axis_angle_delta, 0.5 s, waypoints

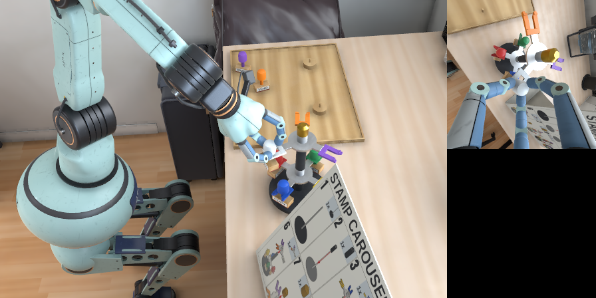R 399 -270 946, 51 2 -86, 44 -86 25, 23, tips 0 -20 146, 16 9 146, -17 9 146. Base. Camera 252 -887 1644, 6 67 -74, 98 -17 -7

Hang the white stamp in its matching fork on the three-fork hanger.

position: 1.3 0.3 -0.6; rotation: 0.01 -1.00 0.02 0.2; gripper: 0.8; thumb: 0.0 0.8 -0.3; index: -0.7 -0.5 -0.3; middle: 0.9 -0.6 -0.5
